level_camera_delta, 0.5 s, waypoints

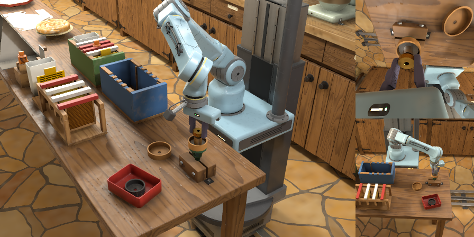R 50 690 1032, 1 100 0, -78 0 62, 31. Base. Camera 1657, 0 53 85, 100 0 0

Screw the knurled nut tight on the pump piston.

R513501505501615501470 B500500500
